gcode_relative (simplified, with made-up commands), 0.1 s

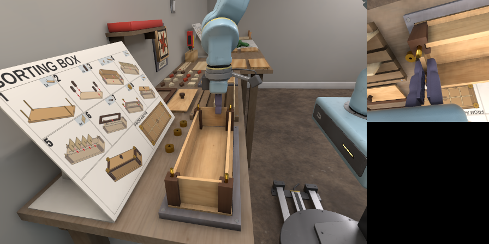R 478 52 66, 0 0 -100, 0 100 0, 5. Base. Camera 443 574 297, 23 -86 -46, -97 -22 -7

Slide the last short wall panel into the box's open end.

G91 G1 X0.2 Y0.0 Z-3.2 A0.0 B0.0 C0.0 S0.0
